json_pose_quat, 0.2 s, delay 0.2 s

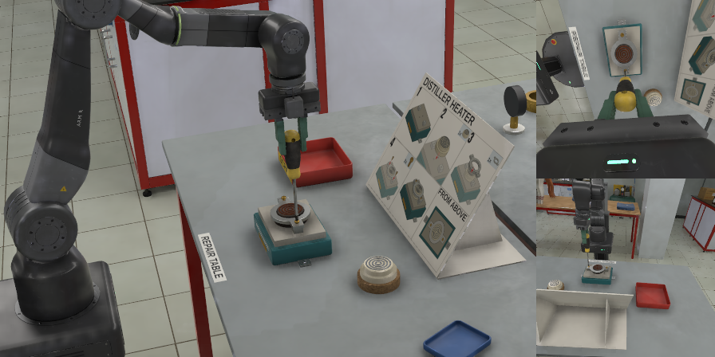R 562 19 253, 0 -2 -100, 100 -1 0, 31. Base. Camera 162 -1527 1007, 19 87 -46, 96 -25 -7
{"arm": {"position": [0.562, 0.019, 0.253], "rotation": [0.006, 0.711, 0.703, -0.006], "gripper": 0.031}, "base": [0.000, 0.000, 0.000]}

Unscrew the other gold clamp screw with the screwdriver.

{"arm": {"position": [0.564, 0.021, 0.250], "rotation": [0.008, 0.369, 0.930, -0.003], "gripper": 0.000}}
